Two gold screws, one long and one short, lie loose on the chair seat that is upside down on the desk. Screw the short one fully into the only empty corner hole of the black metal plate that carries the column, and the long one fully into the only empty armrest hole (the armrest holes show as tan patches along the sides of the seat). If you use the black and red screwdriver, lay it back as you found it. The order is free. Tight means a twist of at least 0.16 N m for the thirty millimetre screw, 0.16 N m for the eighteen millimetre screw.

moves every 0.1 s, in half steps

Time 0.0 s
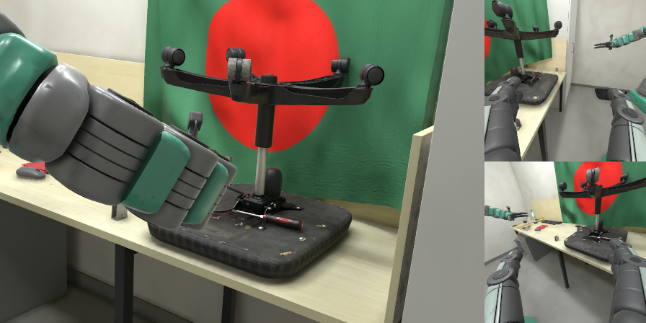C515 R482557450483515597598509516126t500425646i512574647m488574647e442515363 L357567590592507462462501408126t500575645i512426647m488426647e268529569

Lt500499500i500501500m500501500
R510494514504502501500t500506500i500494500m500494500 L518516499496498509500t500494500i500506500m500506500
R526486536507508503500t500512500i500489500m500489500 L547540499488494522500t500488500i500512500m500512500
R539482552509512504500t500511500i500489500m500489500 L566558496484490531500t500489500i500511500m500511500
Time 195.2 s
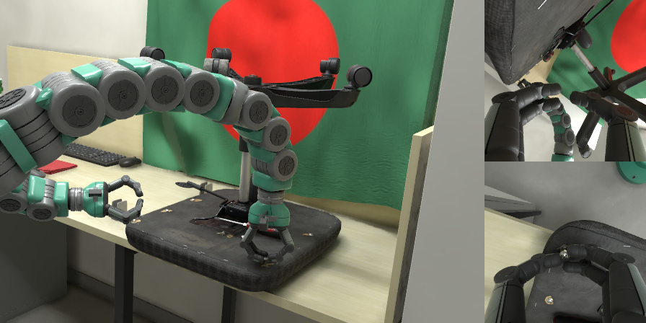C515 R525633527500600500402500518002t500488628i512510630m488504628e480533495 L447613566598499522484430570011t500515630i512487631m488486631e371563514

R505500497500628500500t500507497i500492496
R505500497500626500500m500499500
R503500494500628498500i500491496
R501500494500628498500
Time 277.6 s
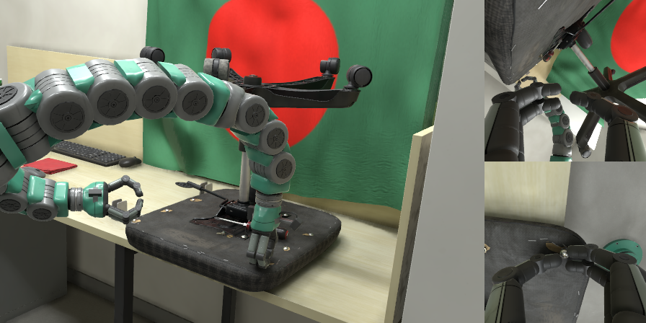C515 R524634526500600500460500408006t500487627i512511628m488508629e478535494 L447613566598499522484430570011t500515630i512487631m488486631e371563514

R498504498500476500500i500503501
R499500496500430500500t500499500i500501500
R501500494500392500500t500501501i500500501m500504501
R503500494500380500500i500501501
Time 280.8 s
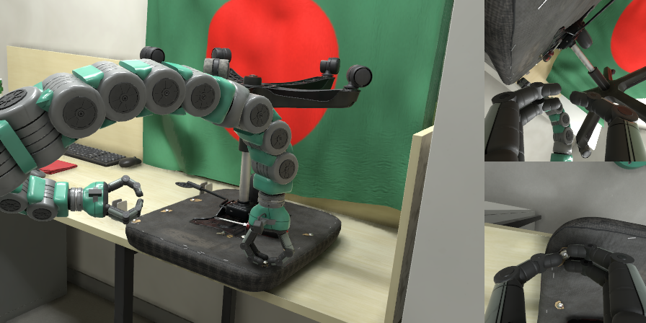C515 R525635527500600500406500535004t500487629i512510631m488506629e480534495 L447613566598499522484430570011t500515630i512487631m488486631e371563514

R505500497500628500500t500510495i500489494m500494497
R505502497500628500500t500507498m500497499
R505506497500626500500t500504499i500493498m500500501
R503506496500626500500t500501501i500495500m500502502
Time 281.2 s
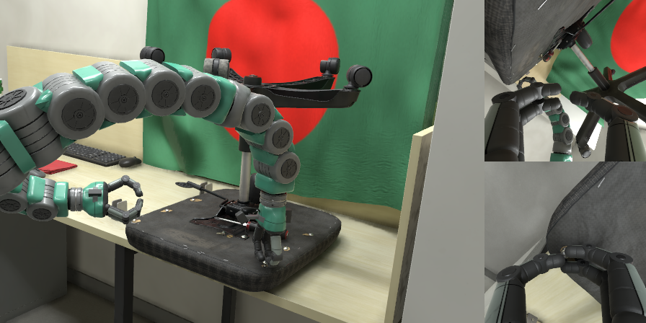C515 R526634526500600500480500598000t500491627i512507628m488501627e481534494 L447613566598499522484430570011t500515630i512487631m488486631e371563514

R503506494500628500500t500499502i500498501m500504503
R501506494500626500500
R500508492500624500500
R499508494500622500500
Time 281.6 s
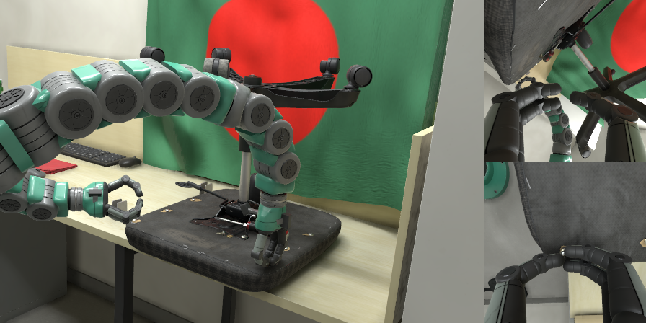C515 R526634525500600500563500578000t500490627i512507629m488504630e480534493 L447613566598499522484430570011t500515630i512487631m488486631e371563514

R497508493498622500500
R497508493498622500500
R495508495500620500500
R494508497500620500500
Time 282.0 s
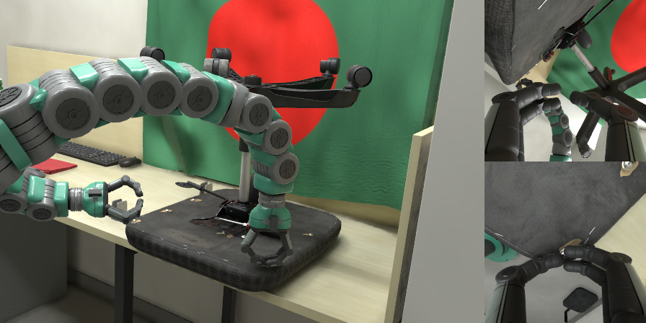C515 R525634525500600500600500504000t500490628i512507629m488505630e480533493 L447613566598499522484430570011t500515630i512487631m488486631e371563514

R494508497500622500500
R494508499500624502500
R494508499500622502500
R494508501498620502500
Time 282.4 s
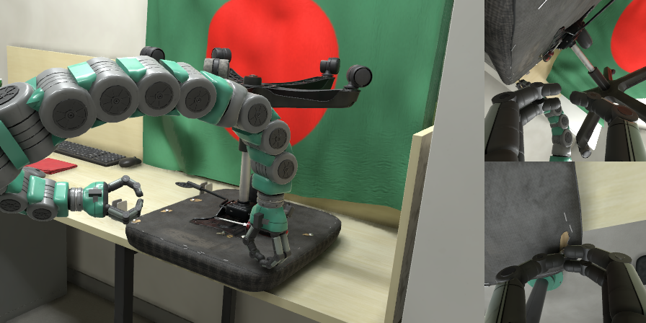C515 R524634525500600501568501426000t500490628i512507629m488505630e479533493 L447613566598499522484430570011t500515630i512487631m488486631e371563514

R496508501498620500500
R495508503498622500500
R497508504500624500500
R497508504500612500500
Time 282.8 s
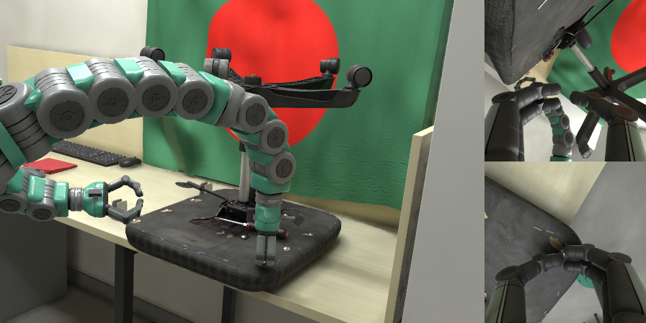C515 R524634525500600500500500400000t500489628i512507629m488505630e478534494 L447613566598499522484430570011t500515630i512487631m488486631e371563514

R498508502500568502500t500500501i500499500
R498508500498508502500t500499500i500501500m500501500
R499508496498442500500t500498500i500502500m500502500
R497508493500398500500t500497500i500503500m500503500
